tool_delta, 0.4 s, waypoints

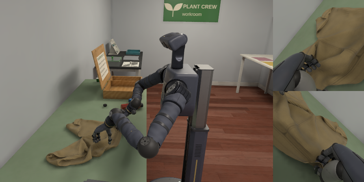R -109 772 1386, -6 100 -1, -100 -6 -6, 0, tips 17 46 121, 21 59 125, 4 56 123, -13 55 122, -28 57 109. L -183 716 1131, 4 100 -2, 90 -5 -44, 61, tips 15 -9 125, 21 -85 125, 4 -86 126, -12 -85 122, -28 -87 109. Base. Camera 1588, 1 33 94, 100 -2 0

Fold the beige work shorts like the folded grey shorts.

R500500501500500500501t501511495i499489496m500498499r500499499l500499500 L544528483505499511499t500500500i500500500m500501499r500500500l500500500 B500500500
